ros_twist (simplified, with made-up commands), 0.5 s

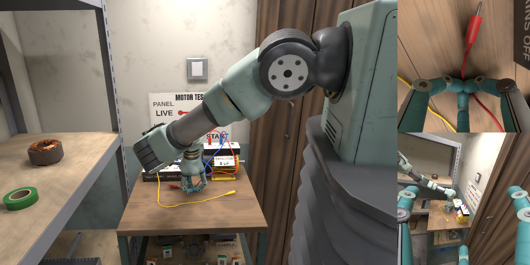R 449 -157 519, 3 100 -9, 95 -6 -29, 142, tips 0 -82 147, 71 41 147, -71 41 147. L 391 493 3, 2 1 -100, 85 53 2, 0, tips 0 7 134, 7 -4 135, -7 -5 133. Base. Camera -415 251 558, 91 24 -35, 25 -97 -2

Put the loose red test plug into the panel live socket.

right_twist: {linear: {x: 0.000, y: 0.000, z: 0.000}, angular: {x: 0.00, y: 0.00, z: 0.00}}
right_gripper: {position: 0.142}
right_thumb: {thumb_x: 0.000, thumb_y: 0.000, thumb_z: 0.000}
right_index: {index_x: 0.000, index_y: 0.000, index_z: 0.000}
right_middle: {middle_x: 0.000, middle_y: 0.000, middle_z: 0.000}
left_twist: {linear: {x: -0.026, y: -0.005, z: 0.020}, angular: {x: 0.04, y: 0.00, z: 0.38}}
left_gripper: {position: 0.000}
left_thumb: {thumb_x: 0.000, thumb_y: 0.009, thumb_z: 0.006}
left_index: {index_x: 0.011, index_y: -0.006, index_z: 0.008}
left_middle: {middle_x: -0.009, middle_y: -0.004, middle_z: 0.009}
cmd_vel: {linear: {x: 0.000, y: 0.000}, angular: {z: 0.000}}
